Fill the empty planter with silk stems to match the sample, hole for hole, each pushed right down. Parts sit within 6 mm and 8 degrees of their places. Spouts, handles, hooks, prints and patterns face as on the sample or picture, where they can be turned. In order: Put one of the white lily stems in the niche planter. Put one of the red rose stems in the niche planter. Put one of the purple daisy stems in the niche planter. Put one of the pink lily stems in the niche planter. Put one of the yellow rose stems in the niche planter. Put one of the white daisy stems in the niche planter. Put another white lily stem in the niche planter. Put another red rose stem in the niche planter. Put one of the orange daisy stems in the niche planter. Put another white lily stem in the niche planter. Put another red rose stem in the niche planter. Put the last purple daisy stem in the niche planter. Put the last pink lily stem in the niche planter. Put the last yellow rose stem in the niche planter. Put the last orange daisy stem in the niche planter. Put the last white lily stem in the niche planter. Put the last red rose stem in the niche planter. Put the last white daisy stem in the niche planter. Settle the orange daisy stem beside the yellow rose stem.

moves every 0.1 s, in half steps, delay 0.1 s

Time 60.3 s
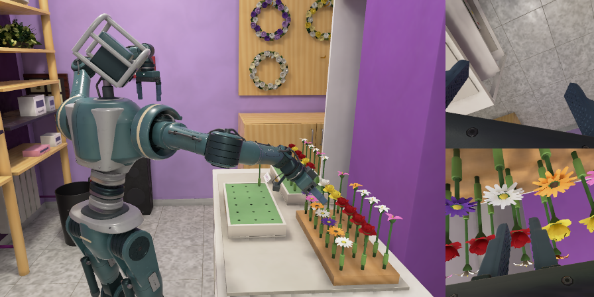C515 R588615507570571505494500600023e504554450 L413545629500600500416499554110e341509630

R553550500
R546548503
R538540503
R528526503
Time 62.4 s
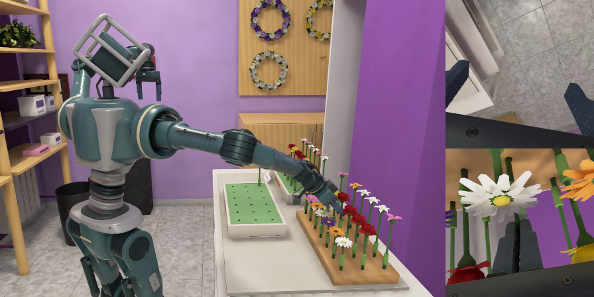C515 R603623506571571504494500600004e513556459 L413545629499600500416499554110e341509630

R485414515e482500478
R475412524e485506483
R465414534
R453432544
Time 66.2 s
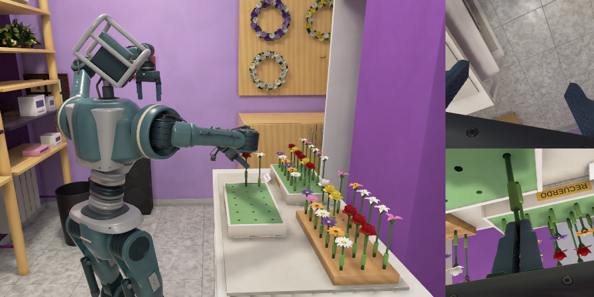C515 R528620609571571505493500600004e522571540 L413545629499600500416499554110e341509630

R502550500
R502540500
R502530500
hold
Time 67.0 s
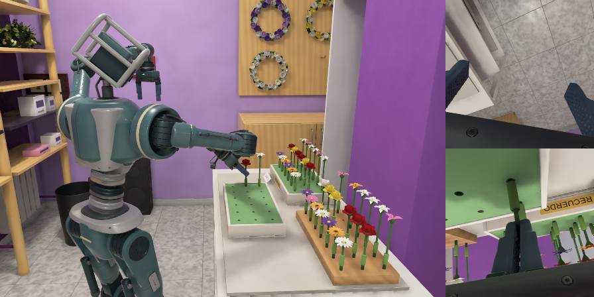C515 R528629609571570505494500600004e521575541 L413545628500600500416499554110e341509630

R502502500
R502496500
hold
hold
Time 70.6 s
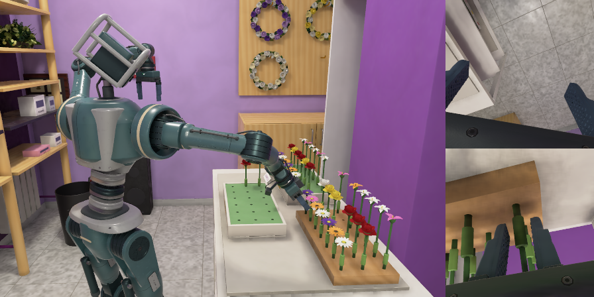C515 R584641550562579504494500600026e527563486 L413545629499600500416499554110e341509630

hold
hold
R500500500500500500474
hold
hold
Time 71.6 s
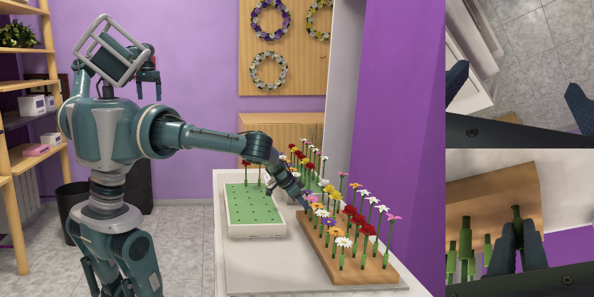C515 R584642550562579504493500600010e527563486 L413545629499600500416499554110e341509630

R500468498
R500448502
R491438506
R477438514
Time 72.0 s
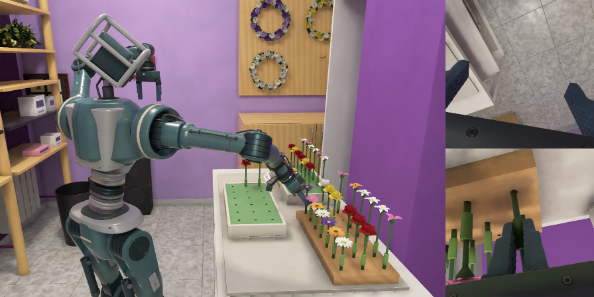C515 R584634550562578504493500600010e526561484 L413545629499600500416499554110e341509630

R458450527e502486500
R437468541e507490518
R419484552e512494533
R412494556e512502543
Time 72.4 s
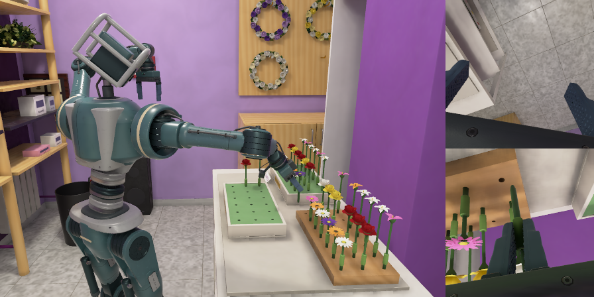C515 R575624556562578504493500600010e526559484 L413545629499600500416499554110e341509630

R407496560e514504556
R408500558
R410498558
R407498560
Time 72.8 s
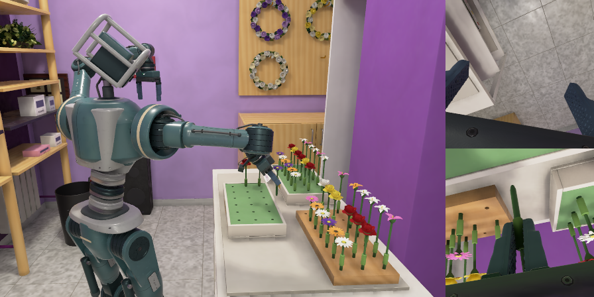C515 R554622569562578504493500600010e529559495 L413545629499600500416499554110e341509630

R407498560e504506584
R407498560e499504589
R407496562e491506598
R412496565e486508597
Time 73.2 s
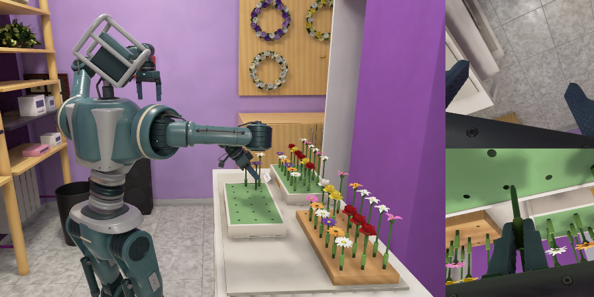C515 R534622582562579504493500600010e530561514 L413545629499600500416499554110e341509630

R423498571502500500500e478510596
R436502577e470512594
R451506574e468508583
R470510561
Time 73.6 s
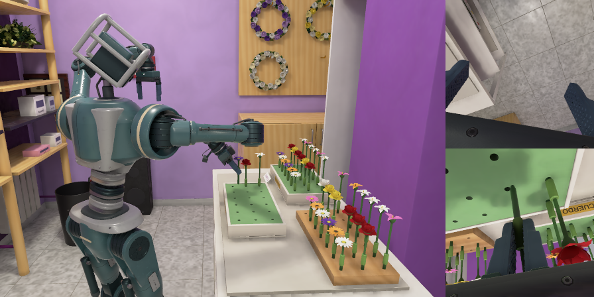C515 R516622598562579504494500600010e525563536 L413545629499600500416499554110e341509630

R484512544
R494514523
R498510510
hold
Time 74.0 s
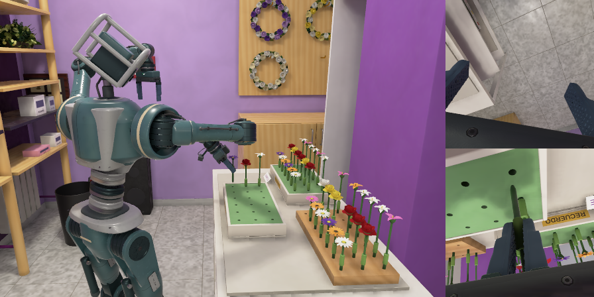C515 R512624608561579504494500600010e520565546 L413545629499600500416499554110e341509630

hold
hold
R500510498
R500518500
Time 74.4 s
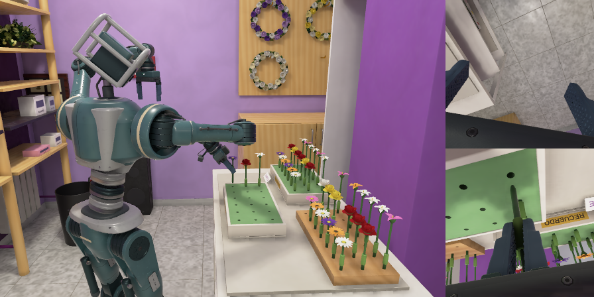C515 R512625608561579504493500600010e520565546 L413545629499600500416499554110e341509630

R500522500
R500524500
R498534500
R498542500
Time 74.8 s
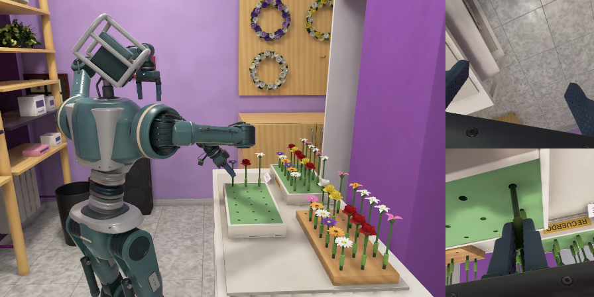C515 R512630608561579504494500600010e519568546 L413545629499600500416499554110e341509630

R500546500
R500548500
R500540500e495514503
R500530500e498508502
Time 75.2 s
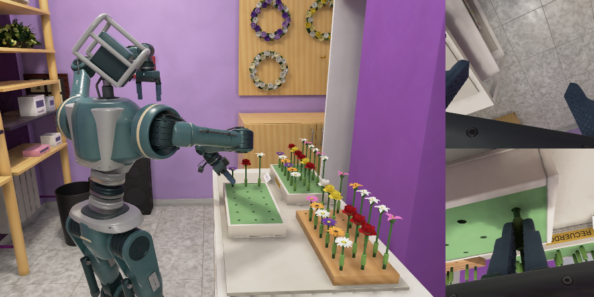C515 R512639608562578504494500600010e518572547 L413545629499600500416499554110e341509630

R500518500e498504502
hold
hold
hold
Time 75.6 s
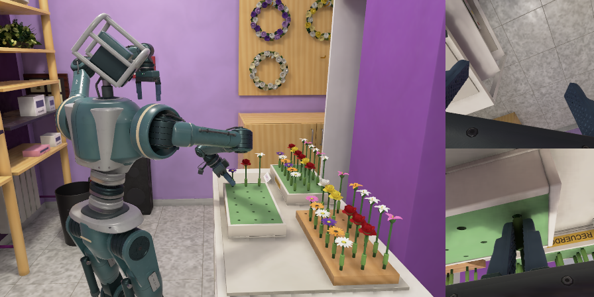C515 R512640608562578504494500600010e517573548 L413545628500600500416499554110e341509630

R500508500500500502512
R500502500
R500500500
hold
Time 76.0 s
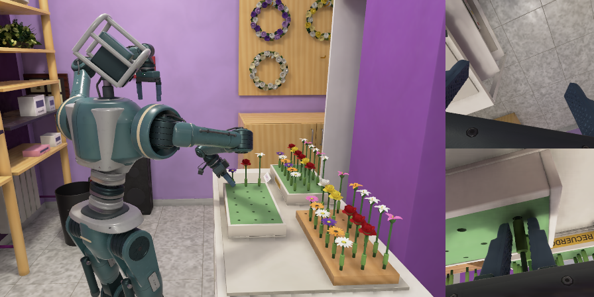C515 R512640608562578504494500600022e518573548 L413545629499600500416499554110e341509630

hold
R498496500
R494490499
R486482499
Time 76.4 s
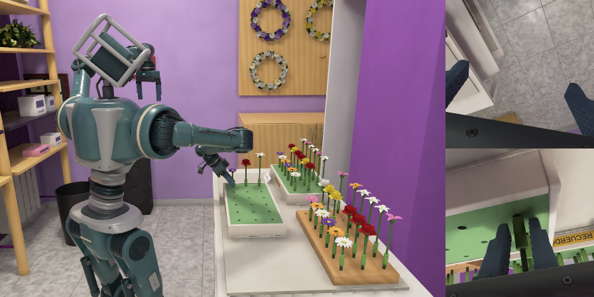C515 R511639608562579504494500600022e518573547 L413545629499600500416499554110e341509630

R472466499
R462450497
R457440492
R460436486e500460512
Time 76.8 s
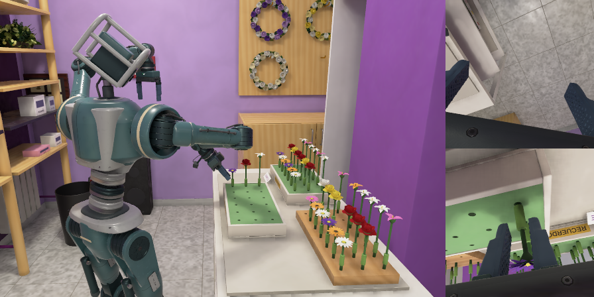C515 R505631607562579504494500600022e517570549 L413545629499600500416499554110e341509630

R481446470e511438498
R507456451e521436475
R539470436e536454442
R564480429e541474414
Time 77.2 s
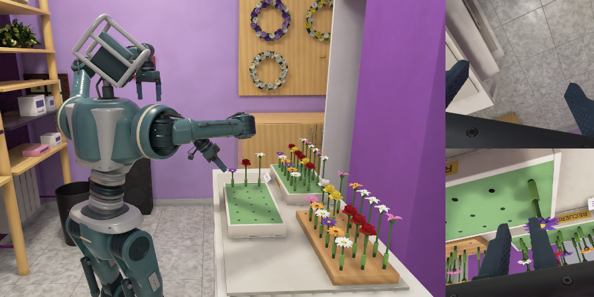C515 R503619599562579505493500600022e520559548 L413545629499600500416500554110e341509630

R582484434498500498500e541482400
R590484442499500496500e531486402
R597482449499500496500e523486403
R600482454499500496500e517490401
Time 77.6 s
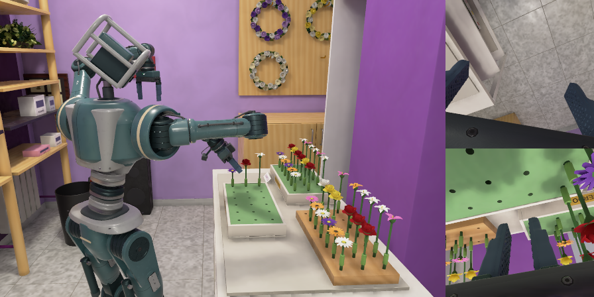C515 R521615585563577504493500600022e528554527 L413545629500600500416500554110e341510630

R600484456501502494500e509492410
R602484456501502494500e502502415
R602484458499500496500
R600484458499500496500
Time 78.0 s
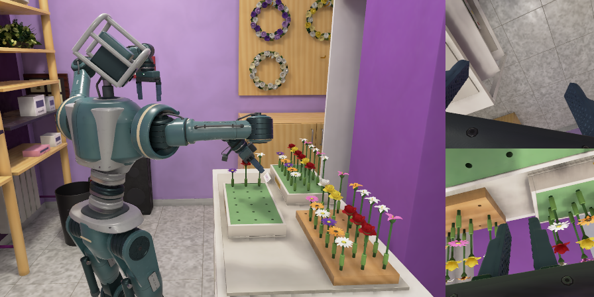C515 R543612575566575504494500600022e530553506 L413545629499600500416499554110e341509630

R600482456501500494500
R600482456501500494500
R600482456
R600482458501500496500
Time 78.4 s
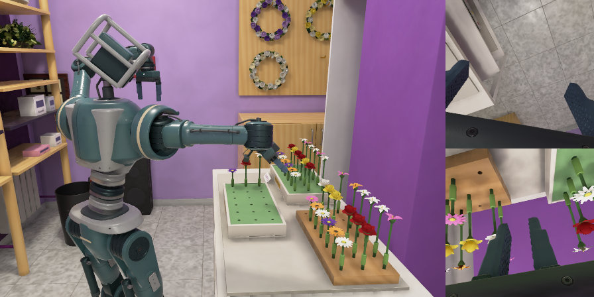C515 R566608566568573504494500600022e528555491 L413545629499600500416499554110e341509630

R600482458
R600484456499500496500e492498478
R597490460e496496489
R590498466e500496502
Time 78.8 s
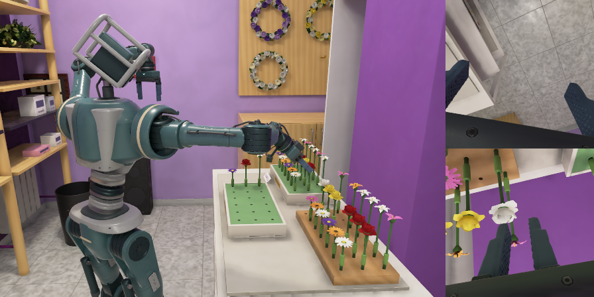C515 R588604556570571504494500600022e526555484 L413545629500600500416499554110e341509630

R580514477
R569528489
R560542497
R555550502
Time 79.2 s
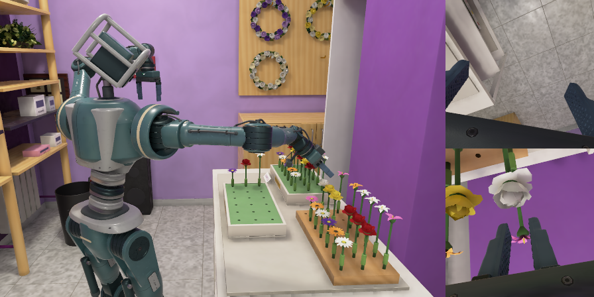C515 R606608551571571504494500600022e527555486 L413545629499600500416499554110e341509630

R546548505
R538542505
R526532505
R516520503
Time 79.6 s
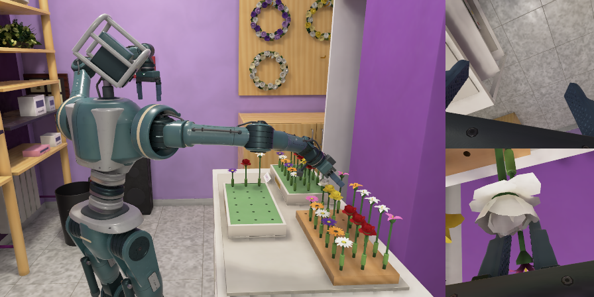C515 R616618552571571504494500600022e529557495 L413545629499600500416499554110e341509630

hold
hold
hold
R500500500500500500478
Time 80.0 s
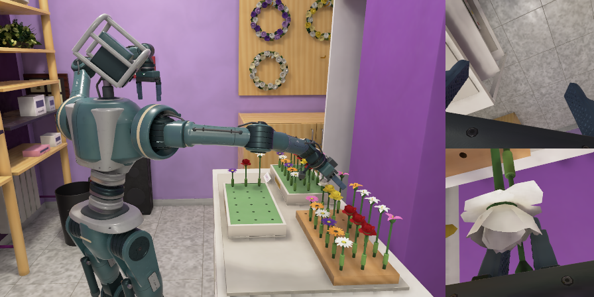C515 R617619552571571504494500600022e530558497 L413545629499600500416499554110e341509630

hold
hold
hold
hold
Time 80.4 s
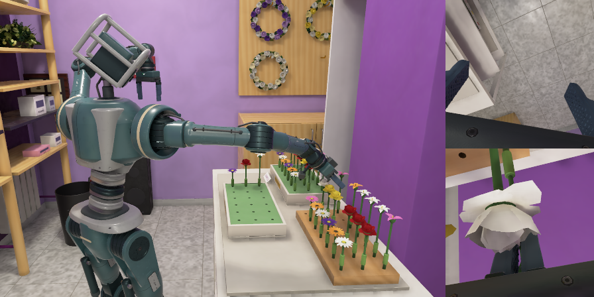C515 R617619552571571504494500600005e530558497 L413545629499600500416499554110e341509630

hold
R500496500
R500488500
R500470500
R500450502
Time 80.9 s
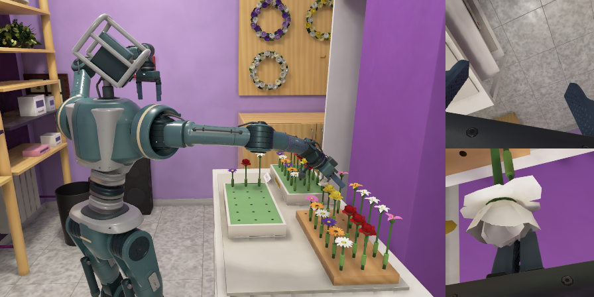C515 R617618552571571504494500600004e529558497 L413545629499600500416499554110e341509630

R495438507
R487438514e497478493
R472450529e500476502
R456466547e500486508
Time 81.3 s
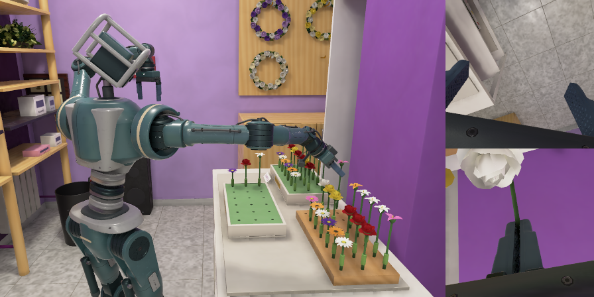C515 R616606554571571505494500600004e529554495 L413545629499600500416499554110e341509630

R444482561e503494519
R436492569e503492527
R430494568
R423498561
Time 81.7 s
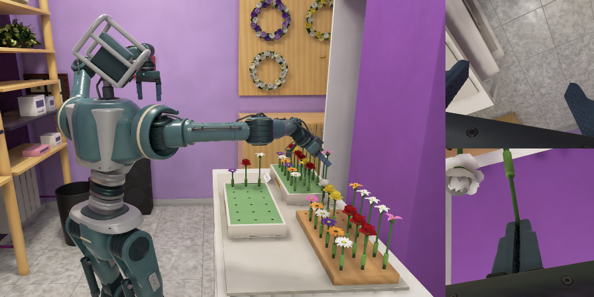C515 R604601566571571504494500600003e530552499 L413545629499600500416499554110e341509630

R417498553
R412498544
R409498540e500488520
R405498537
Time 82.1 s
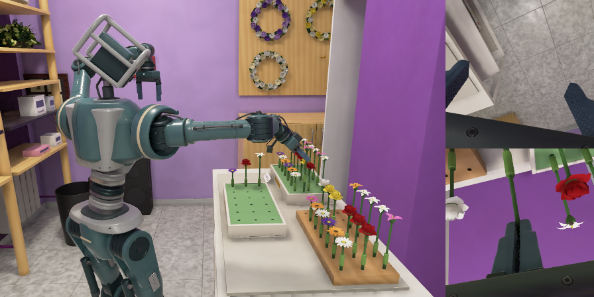C515 R586600578571571504494500600003e530551504 L413545629499600500416499554110e341509630

R405496537
R405498537500500500500
R408500535
R410500534e497494546
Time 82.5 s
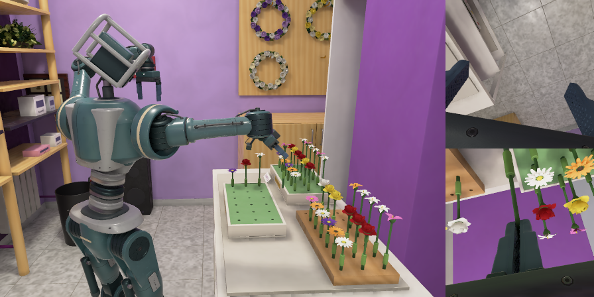C515 R564600586571571504493500600003e530550510 L413545629499600500416499554110e341509630

R421504530e496494544
R441512523e495496538
R463514513500500500500
R482512507
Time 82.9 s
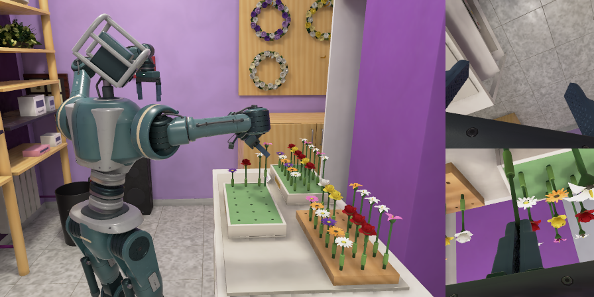C515 R547601593571571504493501600003e529549520 L413545629499600500416499554110e341509630

R493510503
hold
R500502500
hold
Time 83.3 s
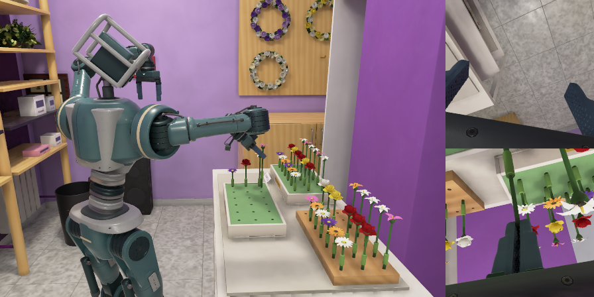C515 R545603594571571504493500600003e529549522 L413545629499600500416499554110e341509630

hold
R500508498
R500518498
R500522500
R500524500
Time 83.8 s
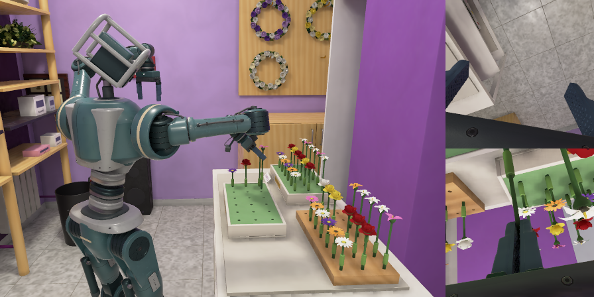C515 R545605593571571504494500600003e529550522 L413545629499600500416499554110e341509630

R500534500
R500542500
R500546500
R502550500e498512510
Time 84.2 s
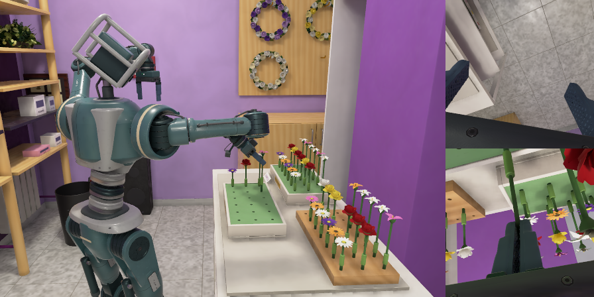C515 R544611593571570504494500600003e529553523 L413545629500600500416499554110e341509630

R502542500
R502530498
hold
R500516498
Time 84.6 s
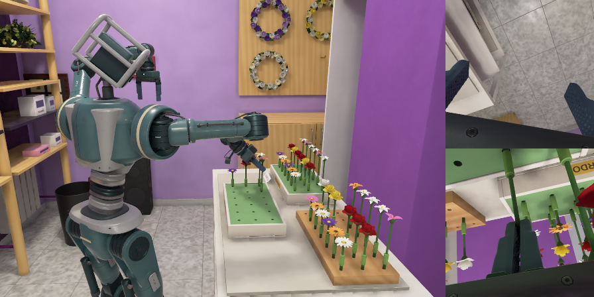C515 R545618594571570504494500600004e529555524 L413545629500600500416500554110e341509630

hold
hold
R502508498500500502519
R502502498
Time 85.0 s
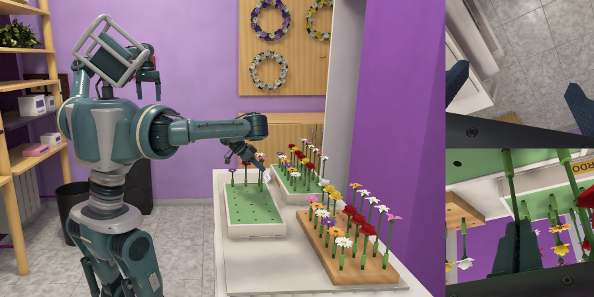C515 R544618594571570504494500600004e529555524 L413545629500600500416500554110e341509630

R504496501
hold
R498496500
R498496500
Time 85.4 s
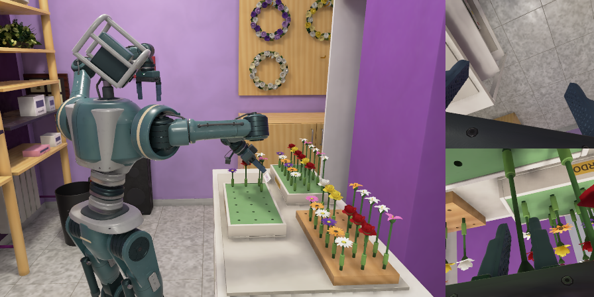C515 R545618593571570504494500600022e529555524 L413545629499600500416499554110e341509630

R492492499
R484484499
R470470498
R456456498
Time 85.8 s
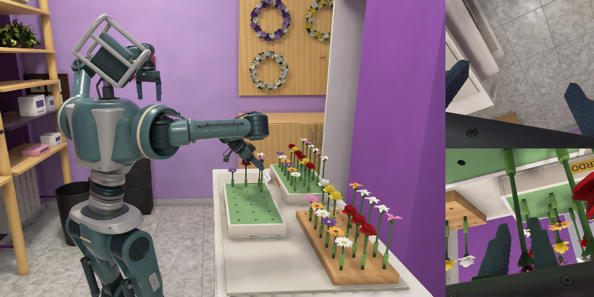C515 R542615593571571504494500600022e529555524 L413545629499600500416499554110e341509630

R451446493
R456446487
R481458474e501476482
R510472457
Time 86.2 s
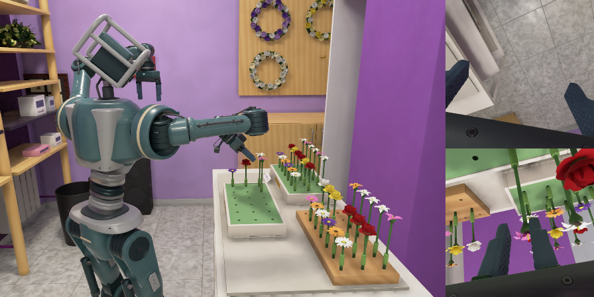C515 R532603591571570505493500600022e528551524 L413545629499600500416499554110e341509630

R542488441
R564504429
R573514424
R576518423
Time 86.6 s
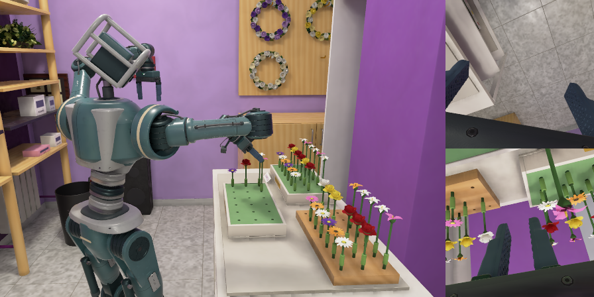C515 R542602577571571505493500600022e530550509 L413545629499600500416500554110e341509630

R573520424
R576522423
R578522423
R575520425
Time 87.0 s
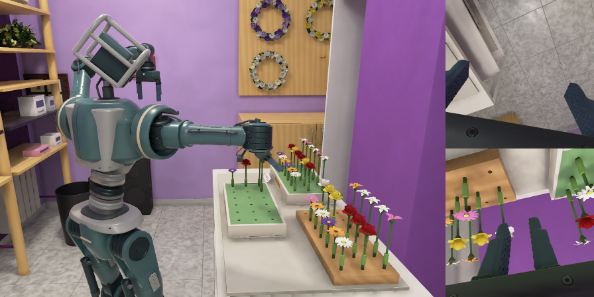C515 R559606560571570505493500600022e527555487 L413545629500600500416500554110e341509630

R575520425500500502500
R573520426
R574524431
R570526442
